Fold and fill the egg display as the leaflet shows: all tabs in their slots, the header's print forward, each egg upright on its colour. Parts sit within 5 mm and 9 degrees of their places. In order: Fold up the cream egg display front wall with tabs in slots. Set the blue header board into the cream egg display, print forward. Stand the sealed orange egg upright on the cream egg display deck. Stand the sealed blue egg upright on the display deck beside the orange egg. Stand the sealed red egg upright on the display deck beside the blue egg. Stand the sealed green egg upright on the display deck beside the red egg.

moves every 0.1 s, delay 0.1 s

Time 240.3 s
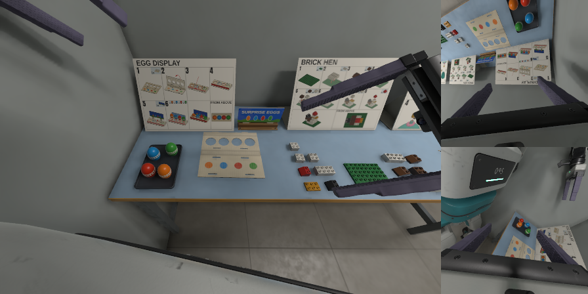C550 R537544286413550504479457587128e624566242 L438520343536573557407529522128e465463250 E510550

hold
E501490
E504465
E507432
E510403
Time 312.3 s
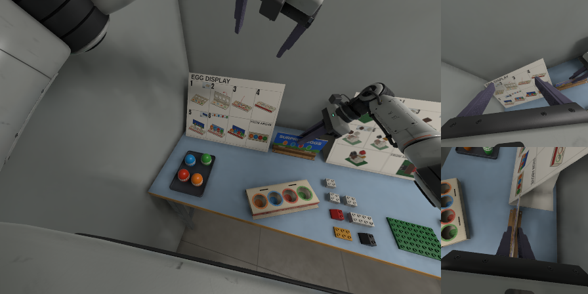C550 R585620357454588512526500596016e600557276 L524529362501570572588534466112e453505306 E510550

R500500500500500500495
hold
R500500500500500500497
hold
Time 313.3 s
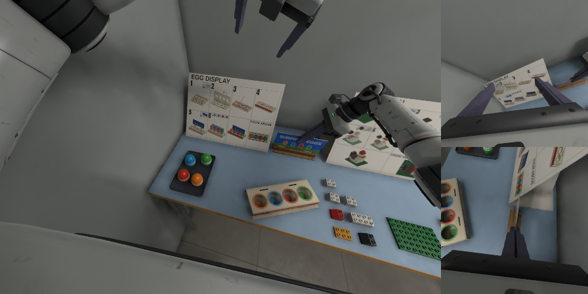C550 R585620357454588512526500596002e600557276 L524529362501570572588534466112e453505306 E510550

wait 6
R500492500
R500482499
R499471496501499499500
R498466491502497498500
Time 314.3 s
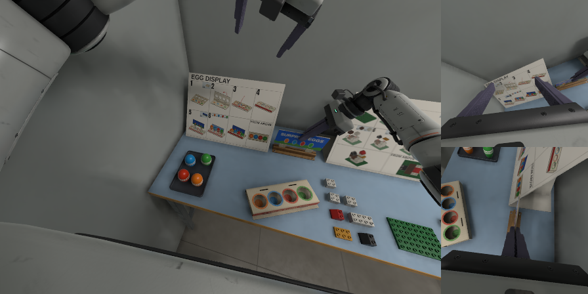C550 R584613357455589513526499597002e603556274 L524529362501570572588534466112e453505305 E510550

R496473482504494496500e522505479
R493483472506492494500e526513471
R489490464505491493500e526511468
R480496454500488494500
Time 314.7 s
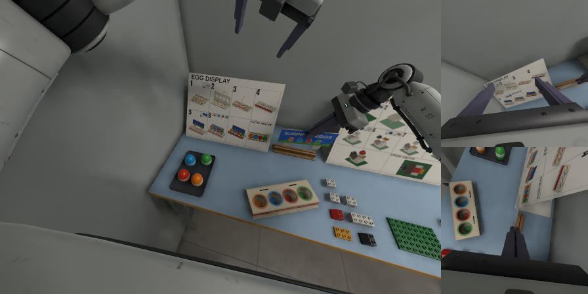C550 R582604346462591516515489598002e614559262 L524529362501570572588534466112e453505306 E510550

R471504448494486496500
R462512450486487499500
R458516457480488502500
R458516466477490505500e479503524
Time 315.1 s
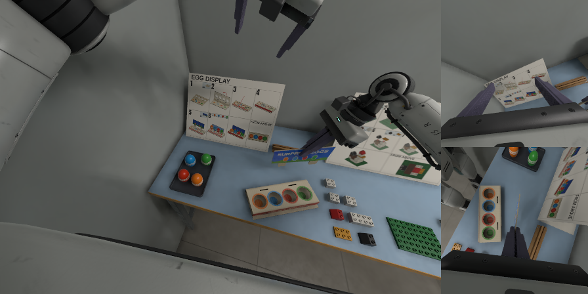C550 R567607324464593493496506600002e615562260 L524529362501570572588534466112e453505306 E510550

R462513475478492506500e479496526
R472509485483495505500e482494521
R482506491489497503500e486498514
R489504495494498502500e492498508
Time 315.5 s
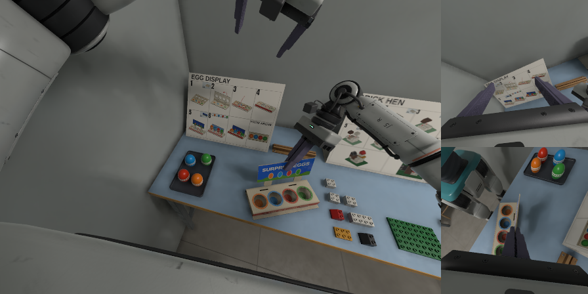C550 R554612316459585465486532594002e607561269 L524529362501570572588534466112e453505305 E510550

R495502498497499501500e497498503
R498501499e500497502
Re501496501
hold
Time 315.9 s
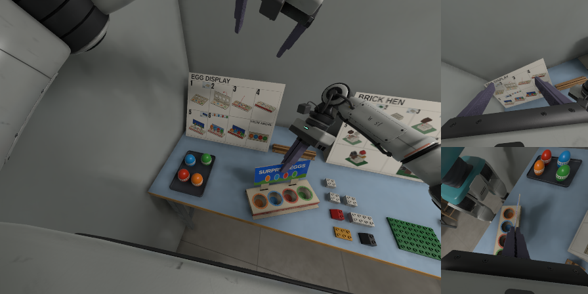C550 R552613315459583462484534593002e606559270 L524529362501570572588534466112e453505305 E510550

hold
hold
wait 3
R500503500
R501505500
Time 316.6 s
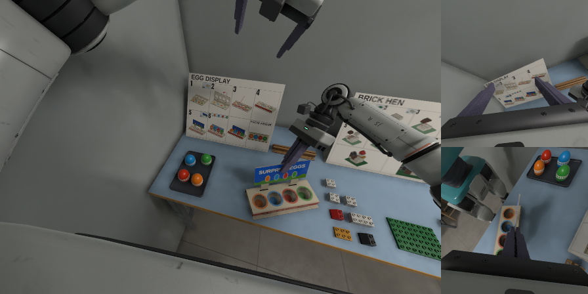C550 R552613316459583463485534593002e606559270 L524529362501570572588534466112e453505306 E510550

R501505499
R501505499
R501506500
R501506501
